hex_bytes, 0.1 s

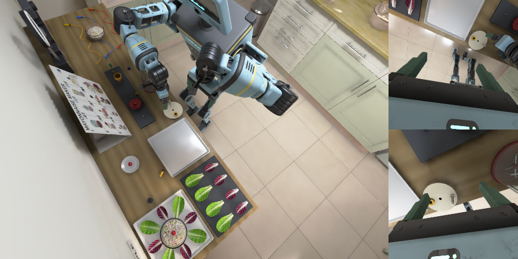R -93 882 544, 0 100 0, -44 0 90, 110. L 90 636 418, 0 100 0, -71 0 70, 110. Base. Camera 1819, 9 92 38, 99 -10 0

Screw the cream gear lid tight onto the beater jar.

7DE7D479C800800800000800800800800800800000800800800
